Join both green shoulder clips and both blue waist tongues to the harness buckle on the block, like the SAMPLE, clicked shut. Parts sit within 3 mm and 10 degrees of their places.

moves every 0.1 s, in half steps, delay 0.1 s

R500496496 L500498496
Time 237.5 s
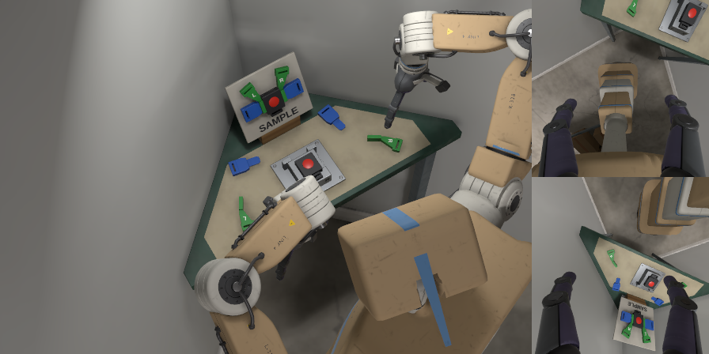C565 R551889470500600500438500421126t500426646i500574647e599803450 L491885382500600500561500579126t500575646i500426647e463807337

hold
R503496499501500503500
R505496503500498504500
R509496505499496509500
R510496506500494512500
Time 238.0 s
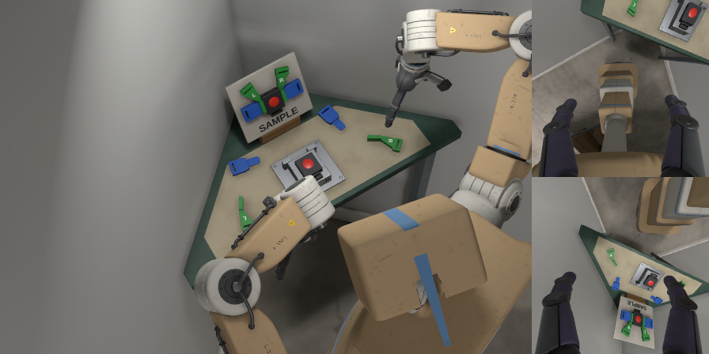C565 R551888471498600499439498421126t500426646i500574647e600803450 L491885382500600500561500579126t500575646i500426647e463807337

R511498509500492516500e539522497
R510500511499490521500e543528495
R507502509500486523500e547538495
R501508505499484525500e548550498
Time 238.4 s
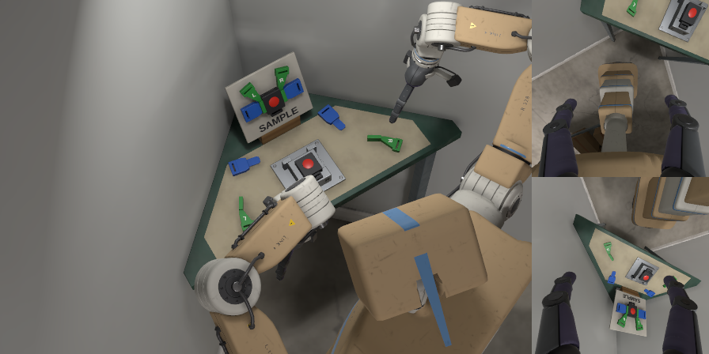C565 R553889474485599498445490417126t500426646i500574647e609808449 L491885382500600500561500579126t500575646i500426647e463807337

R495514501499480530500e544560501
R483522497499476532500
R472528488499470532500
R458534477498464534500e514586511
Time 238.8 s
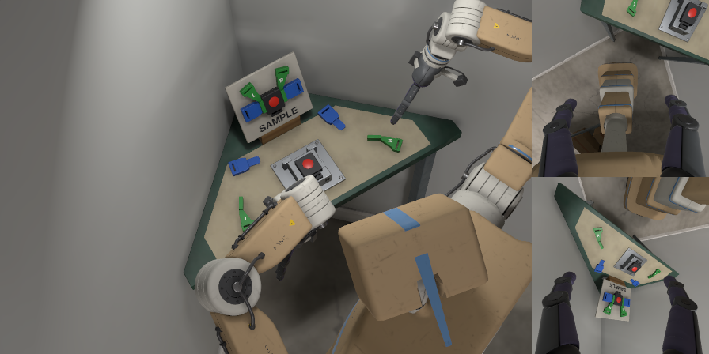C565 R550893474465593492463478410126t500426646i500574647e619821449 L491885382500600500561500579126t500575646i500426647e463807337

R442538465497460536500e500594516
R425540451497454536500e482600519
R407538438499448537500e460596528
R395532426502440536500e439588529
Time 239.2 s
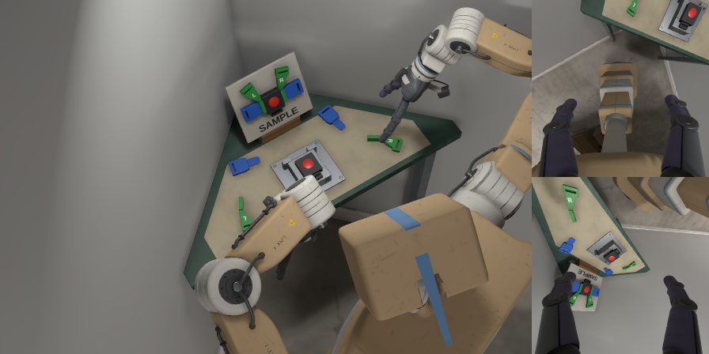C565 R537901466447582476498471404126t500426646i500574647e619840452 L491885382500600500561500579126t500575646i500426647e463807337

R383518412506432536500e419572531
R379506402512428535500e399556533
R384496398517426534500e386534532
R394490397523422532500e381512524
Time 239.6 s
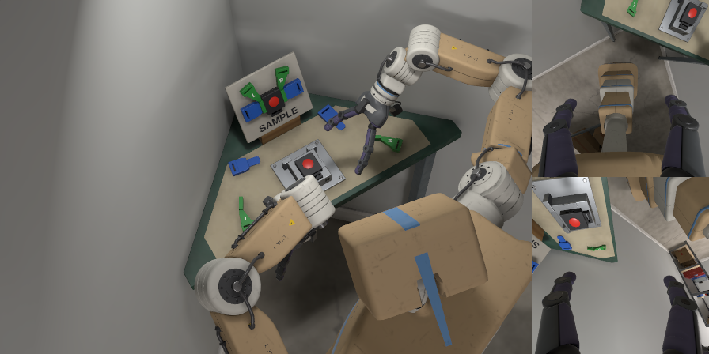C565 R512905448446569453550481415126t500426646i500574647e603855458 L491885382500600500561500579126t500575646i500426647e463807337

R405486397528420531500e374490520
R423484403533420527500e373468513
R441486416538420523500e377450503
R456488434543424518500e384432496
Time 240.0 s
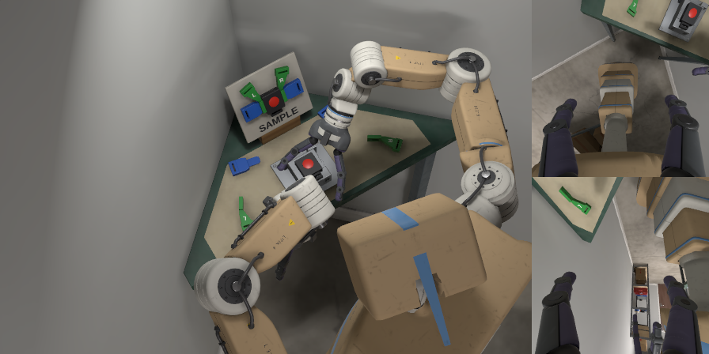C565 R494903427463571440590510457126t500426646i500574647e577854462 L491885382500600500561500579126t500575646i500426647e463807337

R468490453546428513500e393420485
R478490475546434509500e405412476
R487488495548440505500e419412468
R491484511546446504500e432414462
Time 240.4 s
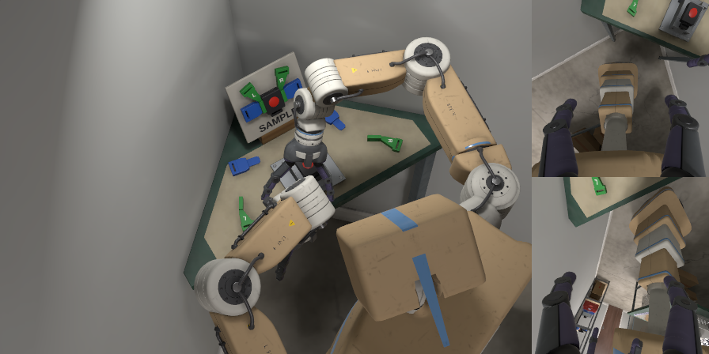C565 R489902419485586451597524511126t500426646i500574647e555838459 L491885382500600500561500579126t500575646i500426647e464807337

R494482522546452502500e442416456
R495478532543458498500e450422454
R496474537539466497500e461434456
R498472538534470497500e469442458
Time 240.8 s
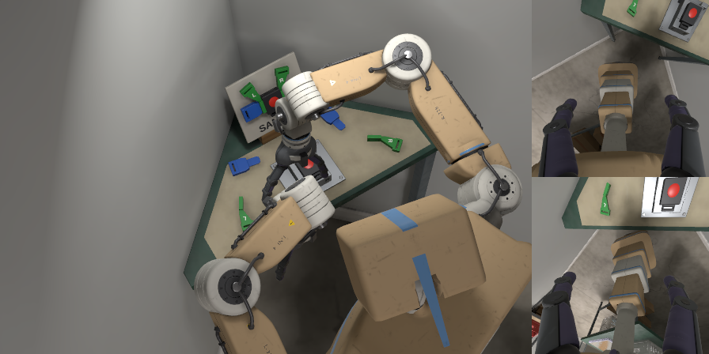C565 R487899426496597477586515549126t500426646i500574647e544821451 L491885382500600500561500579126t500575646i500426647e464807337

R500474535530478497500e478454463
R501474529525482496500e482462468
R501478522520488498500e487474476
R500486512513492498500e491484483
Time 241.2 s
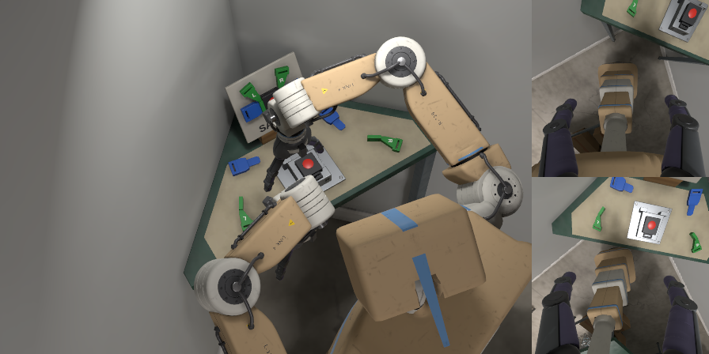C565 R487894434500600496577503563126t500426646i500574647e540811443 L491885382500600500561500579126t500575646i500426647e464807337

R500492504
hold
hold
hold
R518502506500494500500t500509500i500491500 L478506489t500491500i500510500e486494489
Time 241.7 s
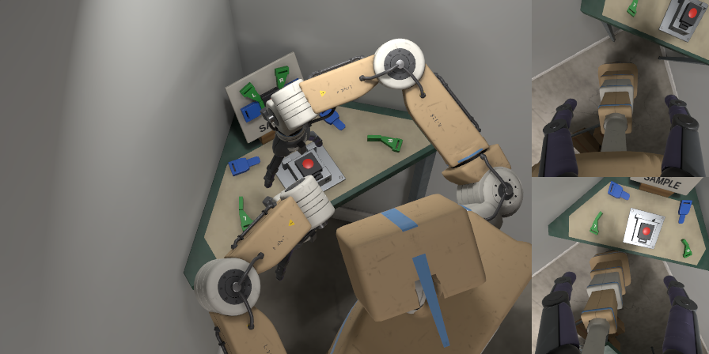C565 R487893435500600500576500565126t500426646i500574647e539809441 L491885382500600500561500579126t500575646i500426647e464807337

R535508516498484499500t500512500i500488500e523496516 L450516482500504500500t500488500i500512500e469488474
R545512522496460495500t500511500i500489500 L419524475500510500500t500489500i500511500e446498466
R548514524493436491500t500508499i500490499 L397532469500516500500t500492500i500511500e433510460
R547514526493422489500t500506500i500489500 L385538466500520500500t500494500i500511500
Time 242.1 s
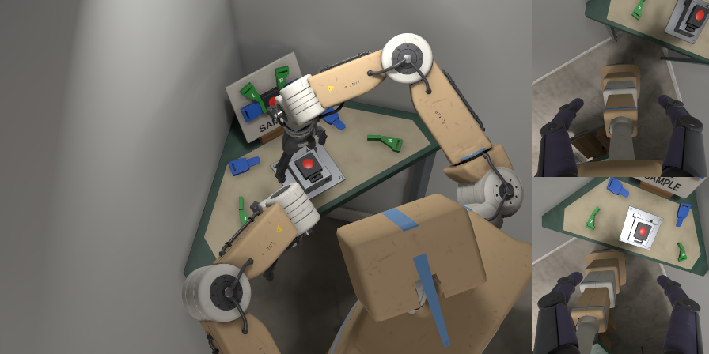C565 R493895439502600498566500575109t500437646i500562647e543808444 L482888380500600500564500577109t500563646i500438647e458806333

R549512527494418487500t500505500i500489500 L381540466502522501500t500495500i500511500
R548512524497426486500t500506500i500488500 L382540464502522501500t500494500i500511500
R543510518498440487500t500507500i500489500 L386536465500522500500t500493500i500511500
R536508517500464493500t500508500i500489500 L396534468499518502500t500492500i500511500
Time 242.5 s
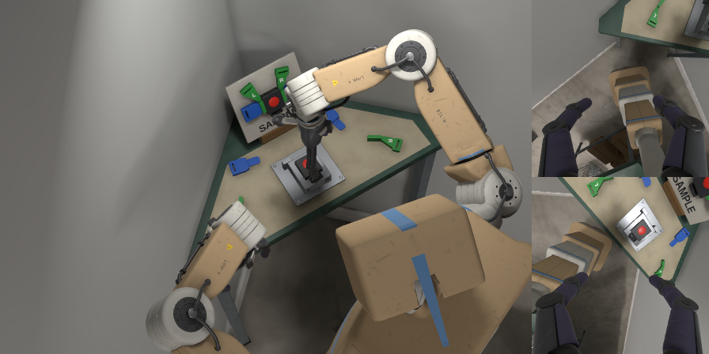C565 R504899446513599498512500599085t500446646i500547647e546806445 L454898372501600500576499565086t500554646i500452647e441811320

R530506516501484498500t500508500i500495500 L411528473501514503500t500492500i500504500
R523504509t500508500i500496500 L433522479501510503500t500492500i500504500
R514500504t500508500 L451516485t500492500
Rt500499500i500493499 L470508492t500501500i500506499
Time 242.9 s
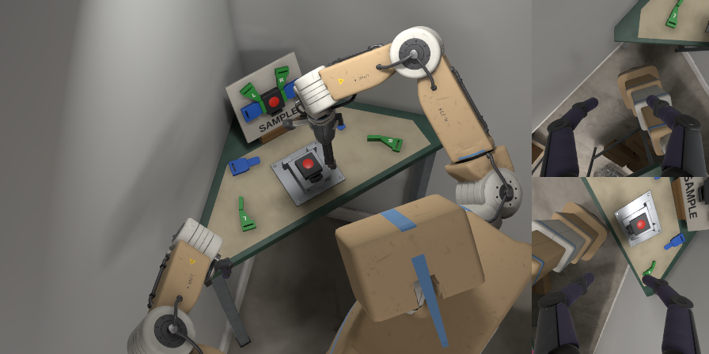C565 R509900449515599500500500600069t500455646i500540647e549806446 L439904368500600500582500558070t500546646i500459647e437813316

Rt500515498i500472494 L487502495t500485498i500528494
Rt500506499i500492499 L496498495t500494499i500509499
Rt500502500i500507501 Lt500498500i500493501
hold
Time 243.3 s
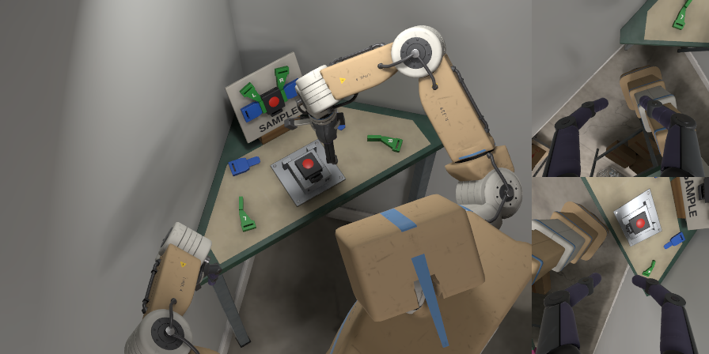C565 R509900449515599500500500600040t500466645i500523644e549806447 L434905367500600500582500557041t500534646i500477644e436814315

hold
Li500496500
Ri500502500
L503496495
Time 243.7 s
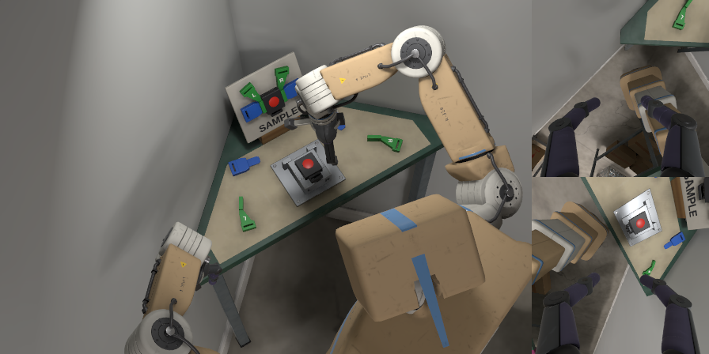C565 R509900449515599500500500600059t500462646i500537647e549806447 L434905367500600500582500557060t500539646i500462647e436814315

R503496495 L504496493
L503496495
hold
hold
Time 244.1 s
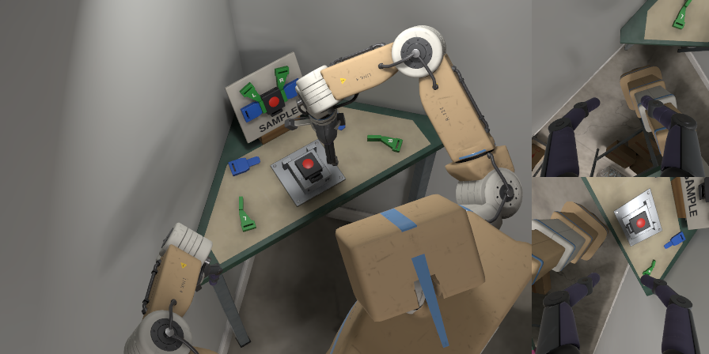C565 R509900449515599500500500600060t500461646i500538647e549806447 L434905366500600500582500557060t500539646i500462647e436814315

hold
R502502497 L502504497
R502512497e493522500 L502512497e501520503
R502524497e495538501 L502524497e499536502
R502536497e495552504 L502536497e499548502
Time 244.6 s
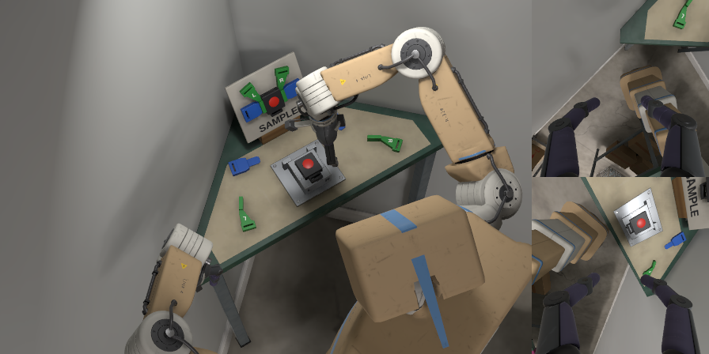C565 R509902449515599500500500600060t500461646i500538647e549808447 L434907366500600500582500557060t500539646i500462647e436815315

R500544496e492556505 L501546498e498554503
R502554497e491562507 L502554497e495560504
R501550498e492558505 L502550497e495556504
R501542498e493552503 L502544497e498550503
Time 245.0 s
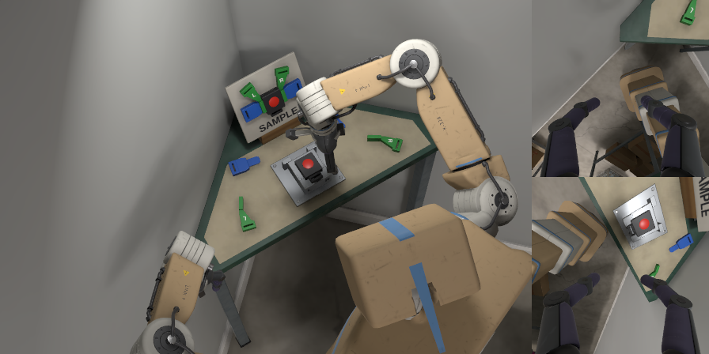C565 R509914449515599500500500600060t500461646i500538647e549822449 L434919366500600500582500557060t500539646i500462647e435829315

R502536497e495548501 L502538497e501546503
R502540497e495550501 L502540497e499548502
R502542497e495552501 L502540497e498550503
R502542497e495552501 L499542497e498550503
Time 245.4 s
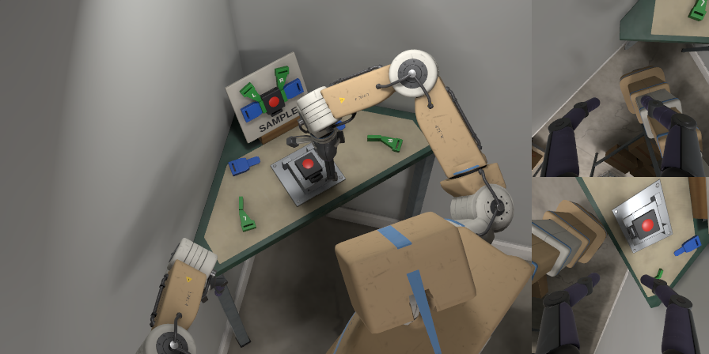C565 R509922449515599500500500600060t500461646i500538647e549829449 L435927366500600500582500557060t500539646i500462647e434835315

R502540497e495552501 L499542497e498548503
R502542497e495552501 L502542497e498550503
R501540498e495550501 L502540497e498548503
R502538497e495550501 L502540497e498548503
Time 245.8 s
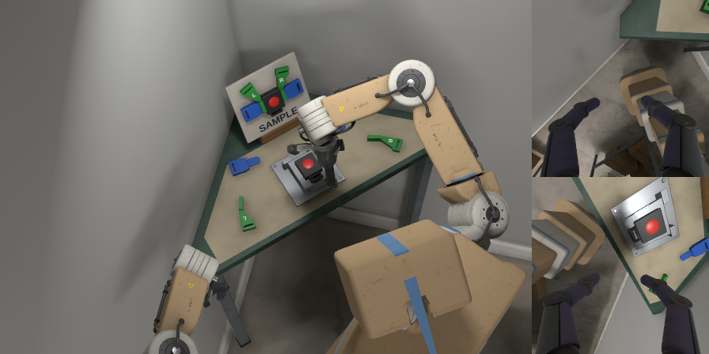C565 R509931449515599500500500600060t500461646i500538647e549839450 L434936366500600500582500557060t500539646i500462647e434845315

R502538497e493550503 L501540498e498548503
R502538497e493550503 L501538498e498546503
R501536498e493548503 L501534498e498544503
R501538498e493550503 L502536497e498546503
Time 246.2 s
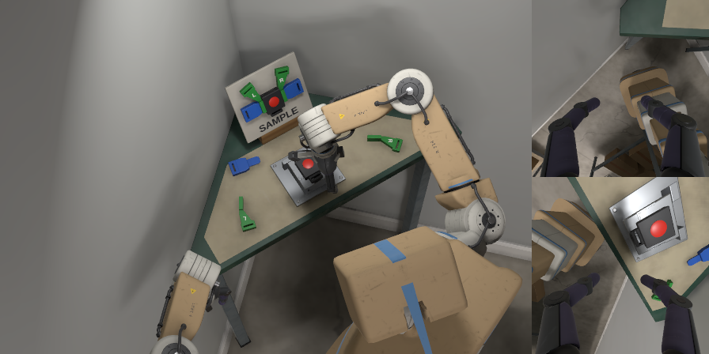C565 R509939449515599500500500600060t500461646i500538647e549849451 L434944366500600500582500558060t500539646i500462647e433855315

R502534497e495550501 L502534497e498546503
R502526497e497546501 L502526497e499542502
R502512497e496534502 L502514497e499528502
L501504498
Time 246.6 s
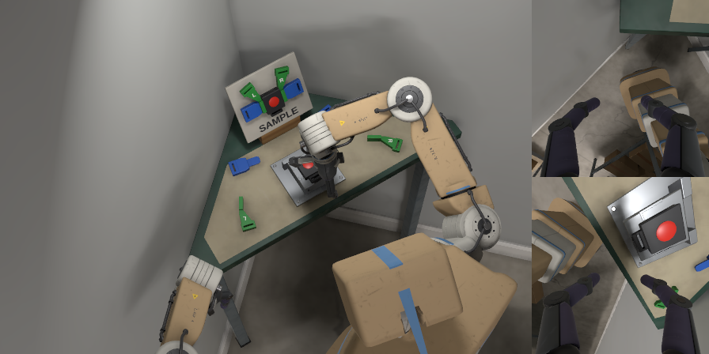C565 R509946449515599500500500600060t500461646i500538647e550859452 L435951366500600500582500557060t500539646i500462647e432864315

hold
R501500498
hold
hold
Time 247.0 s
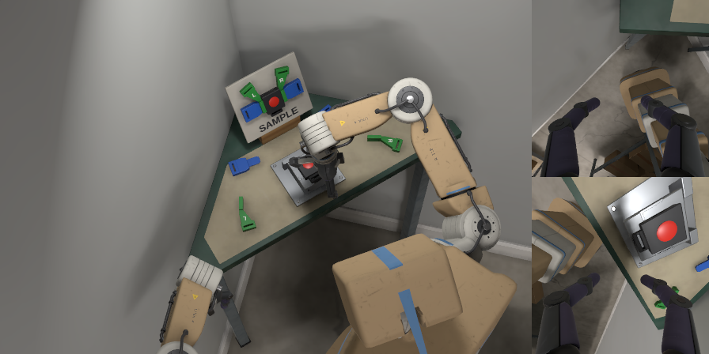C565 R509946449515599500500500600060t500461646i500538647e550861452 L434951366500600500582500558060t500539646i500462647e432865315

B501499497
L502498497 B506493486
B514483469
B521473452
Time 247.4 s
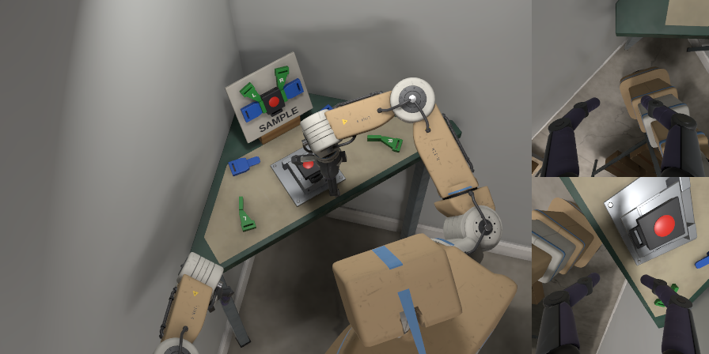C565 R512946451515599500503499600060t500461646i500538647e551861453 L435951370500600501583500555060t500539646i500462647e432865318

B525467440
B528463433
B528464434
R502494492500500500500 B525467440
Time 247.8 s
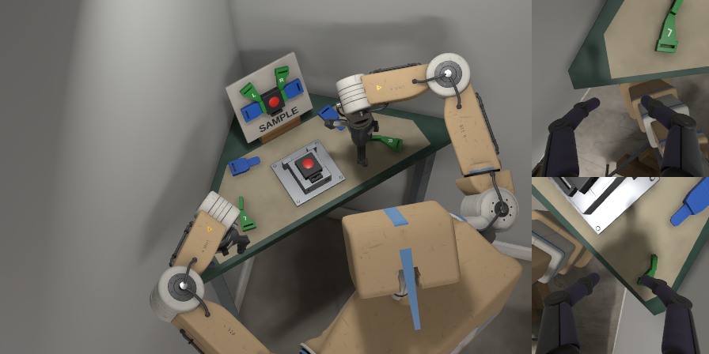C565 R534947473514599497520500598060t500461646i500538647e571861466 L444951406500600500592500540060t500539646i500462647e432865351

B520474452
B513484470
hold
R495496492
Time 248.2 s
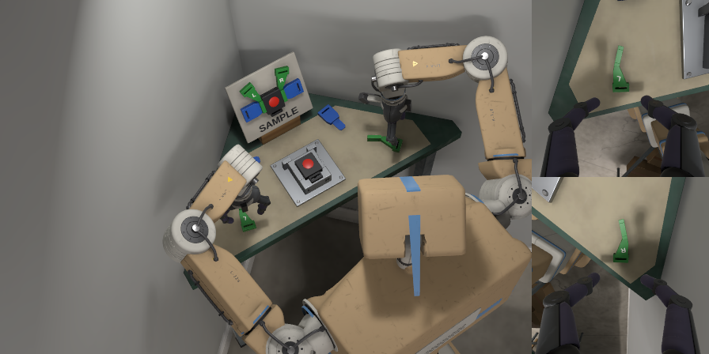C565 R552946484514599495532501595060t500461646i500538647e590860474 L455951429499600500596501529060t500539646i500462647e435865380

hold
hold
hold
hold
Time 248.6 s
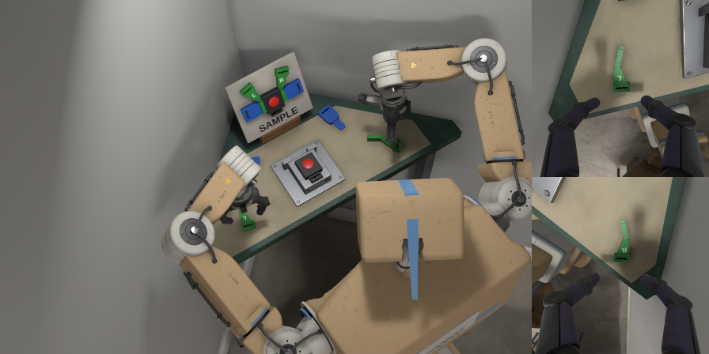C565 R551946483514599495532500595060t500461646i500538647e590860475 L454951429500600500596500529060t500539646i500462647e436865381

hold
hold
R501522498e490504501 L501514498e506504506
R503548499e486508501 L502530501e508508510
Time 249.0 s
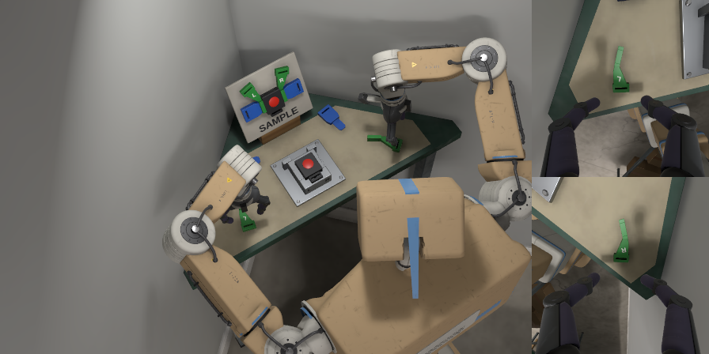C565 R551947484514599495532500595060t500461646i500538647e590861475 L454951429500600500596500529060t500539646i500462647e436865381

R503558499e485514502 L501534503e507514511
R503550499e488516504 L502528501
R502530497e492516505 L501518498
R502514497
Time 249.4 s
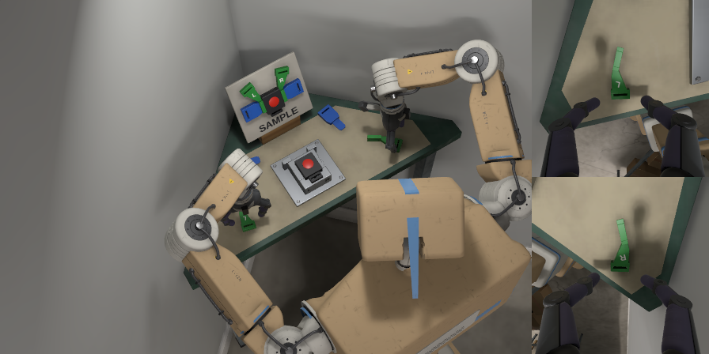C565 R551958484514599495532500595060t500461646i500538647e588863475 L454958430500600500596500529060t500539646i500462647e437867382

hold
R499498497 L501498498
hold
hold
R500514496t500505500i500495500 L500514496t500495500i500505500
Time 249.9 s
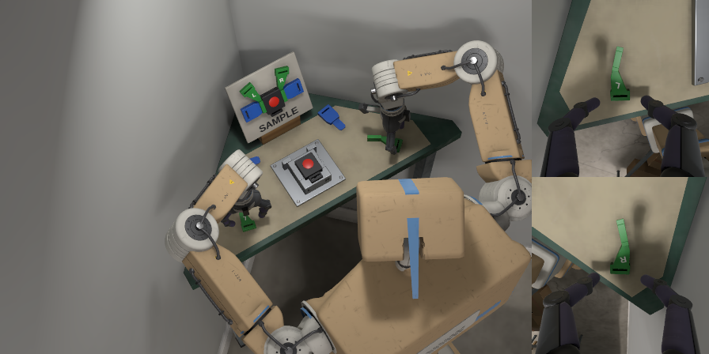C565 R551959484514599495532500595060t500461646i500538647e588864475 L454959430500600500596500529060t500539646i500462647e437868383

R500530496 L500530496
R500534496t500505500i500495500 L502534497501500498500t500495500i500505500
R501526498t500505500i500495500 L502526497t500495500i500505500
R501516498t500505500i500495500 L500518496t500494500i500505500
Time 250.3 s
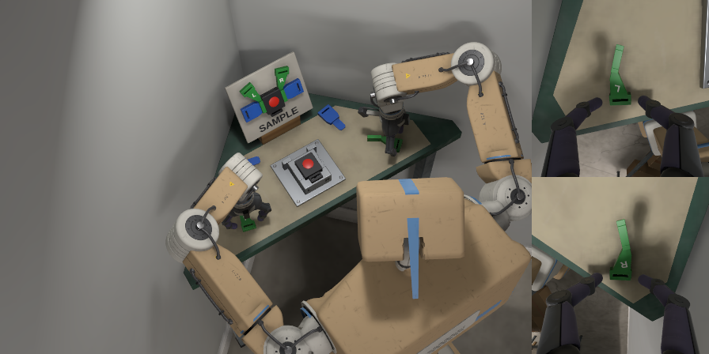C565 R551964484514599495532500595051t500466646i500534647e587867476 L454964430500600500596500529052t500534646i500466647e437871383

R499508497t500505500i500495500 L499508497t500494500i500505500
Rt500505500i500495500 L501502498t500494500i500505500
Rt500505500i500495500 Lt500494500i500505500
Rt500505500i500495500 Lt500494500i500505500
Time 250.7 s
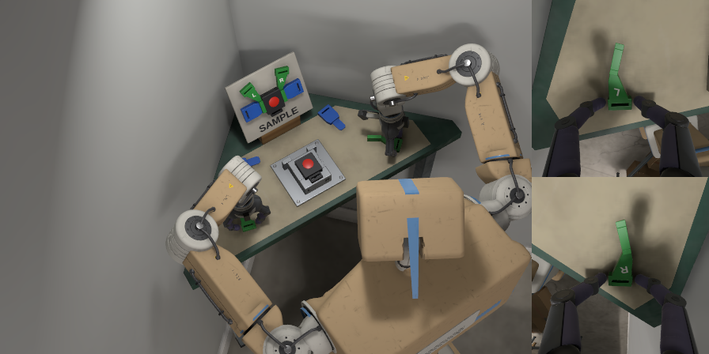C565 R551967484514599495532500595040t500472646i500529647e586869477 L454967430500600500596500529039t500527646i500471647e436873384

Rt500505500i500495500 Lt500494500i500505500
Rt500501500i500499500 Lt500494498i500509498
Rt500511496i500483494 Lt500483493i500526490
Rt500522491i500467486 Lt500474487i500540480
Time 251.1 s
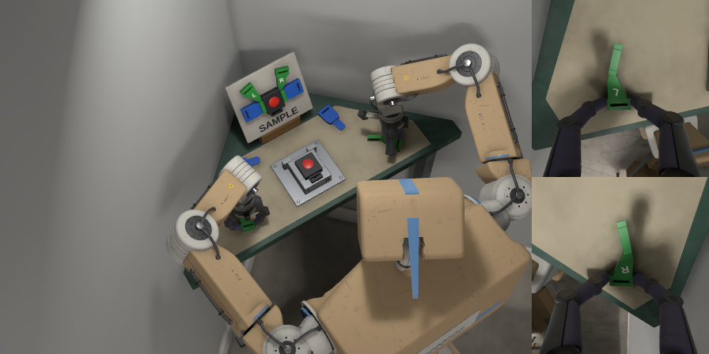C565 R551967484514599495532500595034t500476646i500526647e587869477 L454967430500600500596500529032t500522647i500473647e436873384

R499494497500502500500t500529486i500458478 L499494497500498500500t500471485i500543477
R492476498500508500500 L499480497500488500500t500471486i500543477
R485458498500520500500t500529486i500459478 L500466500500474500500
R475454499500550500500 L502464501500446500500
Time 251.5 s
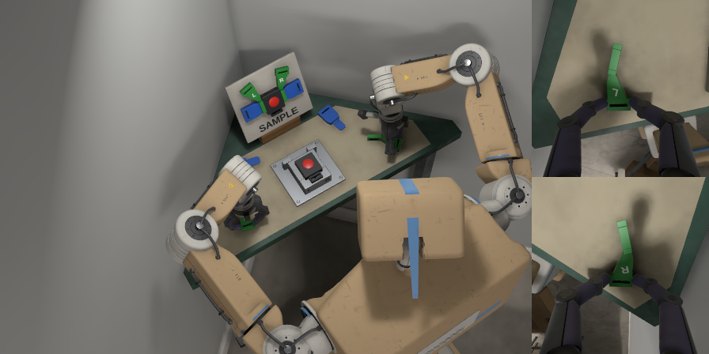C565 R551966484514599495534500594029t500478645i500524646e586868476 L454966430500600500595500532029t500520645i500475646e436873383

R470462499500580500500i500458478 L502472501500418500500e507494504
R468470499500598500500 L502478501500402500500e507494504
R466474498500604500500e489498498 L502478501500396500500e511484504
R464476497500604500500e490498497 L502478501500394500500e510488506
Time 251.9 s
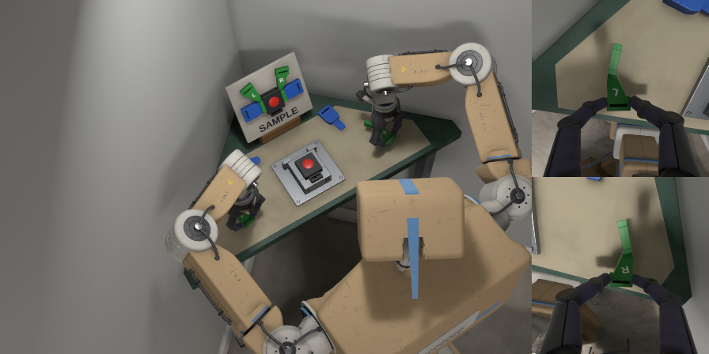C565 R544958484510599489575500566029t500478645i500524646e585867476 L454960430500600500566500575029t500520645i500475646e436870383

R463476499501606498500e492496498 L501478503500394500500e513486505
R462480498500608500500e497504501 L502480504500392500500e515486506
R460480497502606501500e501508503 L502478504500392500500e515488506
R463484499500604500500e501506503 L504478505500394500500e513490505
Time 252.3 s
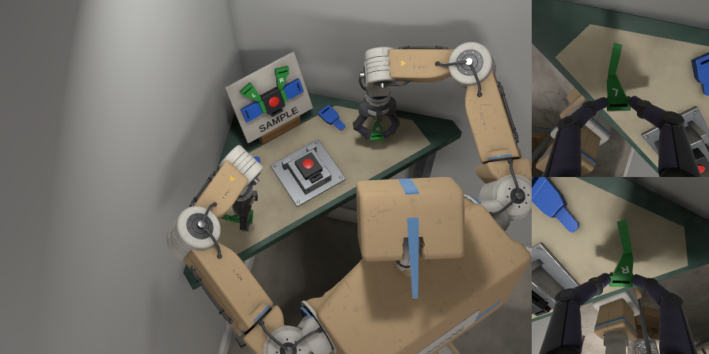C565 R535953484498599485599500488029t500478645i500524646e586867476 L455956432500600500487500599029t500520645i500475646e439866383

R462484498500608500500e496502500 L503478507500392500500e515490506
R460484497500608500500 L501480505500392500500e515488506
R458484496502608501500 L501480505500392500500e516490507
R457486498500608500500e479500497 L502480508500392500500e515494509
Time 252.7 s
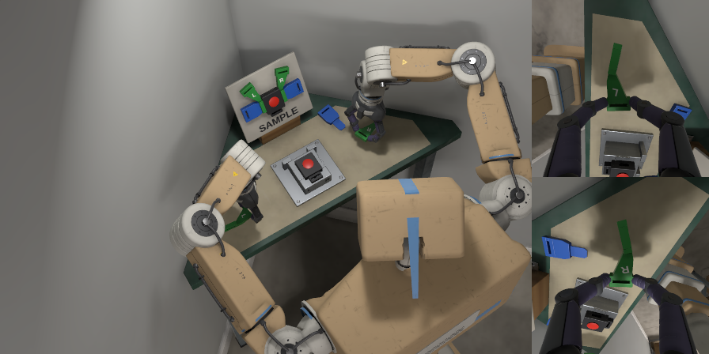C565 R528951484490599489571500429029t500478645i500524646e586867476 L455952433500600500428500570029t500520645i500475646e440864384

R458488496500606500500e469498493 L503482507500392500500e517494510
R457488498500608500500e462494489 L502482508500392500500e520490510
R458490496500608500500e454496487 L502482508500392500500e520494510
R457490498500608500500e445488479 L504480509500392500500e520494510
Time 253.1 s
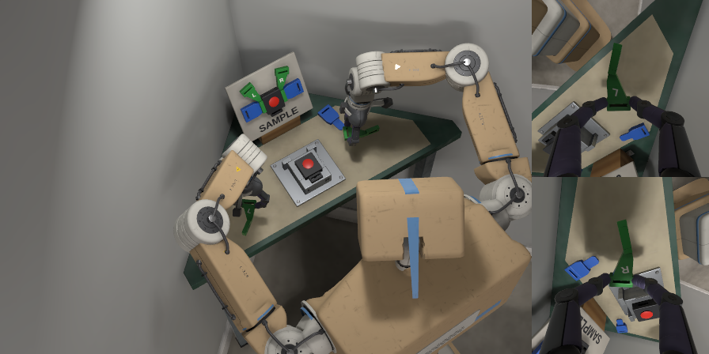C565 R519949484486599499503500400029t500478645i500524646e581867475 L456949435500600500400500501029t500520645i500475646e443862385

R455490497502606501500e436490474 L504482509500398500500e517498510
R455492497502606501500e431492468 L503484511500408500500e519498511
R458494496500600500500e426492460 L503488511500424500500e518504513
R460496497500590500500e425500458 L506494517500448500500e524512519
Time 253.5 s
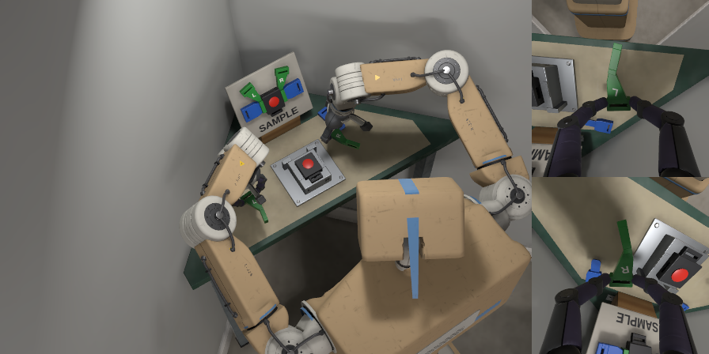C565 R510947484489599510432500427029t500478645i500524646e569864470 L456946438500600499425500433029t500520645i500475646e446860386

R459498499502578501500e427506454 L508500518500472500500e527514521
R459504499501550503500e434512458 L506504513502488501500
R463506499501522503500 L502504504
R476506497
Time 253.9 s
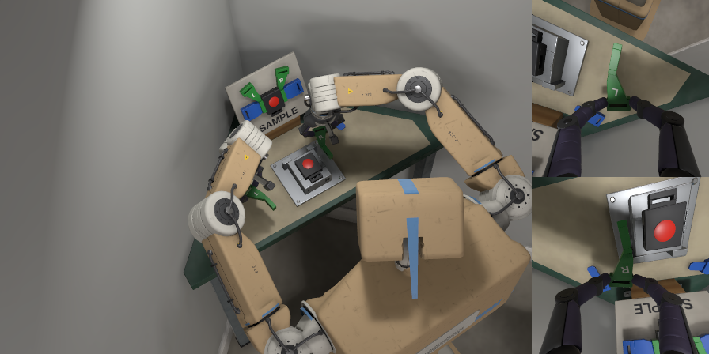C565 R501948485496599514404500472029t500478645i500524646e555864461 L457946442500600499445500416029t500520645i500475646e450862389

R490506497
hold
R504500498
R504498498500500500500
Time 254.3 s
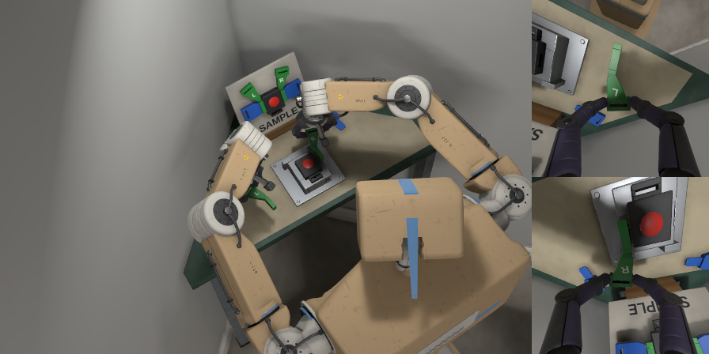C565 R497949485496599514403499474029t500478645i500524646e551866458 L457946442500600500445500416029t500520645i500475646e450862389

L502498497
hold
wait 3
R505498499
hold
